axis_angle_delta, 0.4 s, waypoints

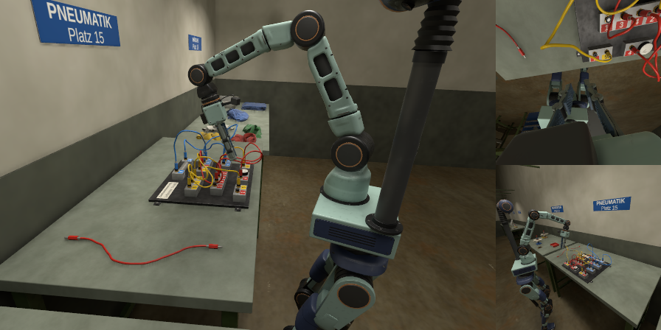R 423 11 1116, -37 -9 -93, 40 -91 -7, 28. Base. Camera 22 830 1445, 35 -86 -38, -92 -40 4

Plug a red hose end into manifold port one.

position: -1.4 12.5 -6.5; rotation: -0.49 0.86 -0.12 18.1
base: 0.0 0.0 0.0
